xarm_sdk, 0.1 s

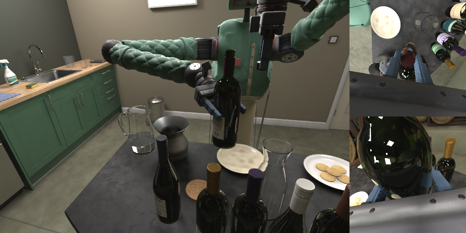R 828 -49 320, 74 60 -30, 63 -78 0, 75. L 786 26 452, 1 -1 -100, 100 -1 1, 29. Camera 1361 -50 577, -85 -27 -45, -27 96 -5
right.set_servo_cartesian([828.2, -48.6, 320.2, -179.0, -72.7, 38.2])
right.set_gripper_position(582)
left.set_servo_cartesian([785.7, 26.1, 452.3, 179.4, 0.5, 89.3])
left.set_gripper_position(223)

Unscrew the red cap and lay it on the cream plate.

right.set_servo_cartesian([827.6, -49.9, 322.4, -179.0, -72.8, 38.1])
right.set_gripper_position(503)
left.set_servo_cartesian([774.3, 59.6, 414.8, 179.5, 0.4, 83.3])
left.set_gripper_position(149)
